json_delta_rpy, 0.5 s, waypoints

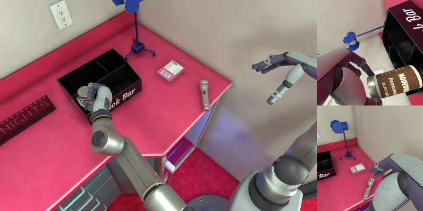R 279 -243 377, 45 31 -84, 52 -85 -3, 106, tips 16 -12 136, 28 115 137, 5 116 138, -18 116 134. L 803 -14 226, 96 -5 -26, 1 99 -14, 19, tips 16 -20 137, 25 -79 138, 6 -32 80, -11 -28 71. Camera 364 262 851, 25 -49 -84, -87 -50 3

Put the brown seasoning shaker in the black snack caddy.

{"right": {"position": {"x": 0.0, "y": 0.1, "z": 0.1}, "rotation": {"roll": 0.1, "pitch": 0.0, "yaw": 0.0}}, "left": {"position": {"x": -7.0, "y": -105.5, "z": -7.7}, "rotation": {"roll": -0.9, "pitch": -1.0, "yaw": -4.9}, "grip": 0.04, "thumb": {"thumb_x": 2.2, "thumb_y": -15.5, "thumb_z": -2.1}, "index": {"index_x": -1.0, "index_y": 15.9, "index_z": -3.5}, "middle": {"middle_x": 0.0, "middle_y": 0.5, "middle_z": 0.6}, "ring": {"ring_x": 0.1, "ring_y": -0.2, "ring_z": 0.6}}}
